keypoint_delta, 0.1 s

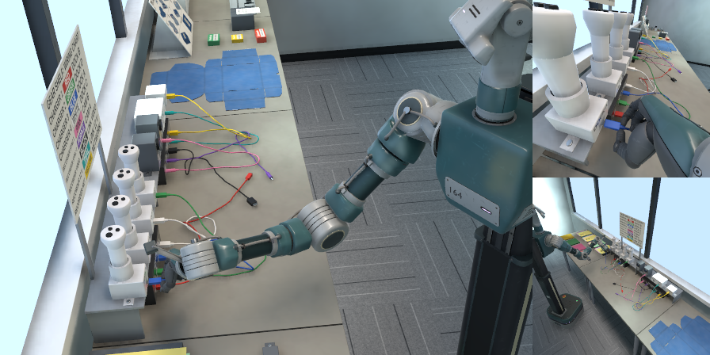R -298 1050 1092, -50 87 -2, -4 0 100, 0, tips 17 36 106, 19 56 108, 6 45 65, -10 42 58, -22 41 53. Base. Camera 1168, -3 57 82, 100 5 0

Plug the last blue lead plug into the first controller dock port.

R492498499499499495499499504t502505498i501493497m500500499r500500499l501501499 B500500500
